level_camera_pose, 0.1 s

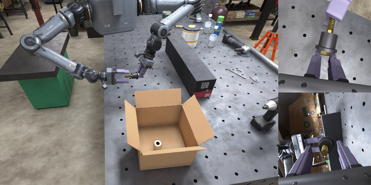R -73 634 855, 99 9 10, -9 100 -3, 57. L 8 640 886, -38 91 -15, -37 0 93, 21. Base. Camera 811, 0 67 74, 100 0 0
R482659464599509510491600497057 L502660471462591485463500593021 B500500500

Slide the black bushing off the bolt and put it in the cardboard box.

R488659466599509510491600497057 L502660471462591485463500593000
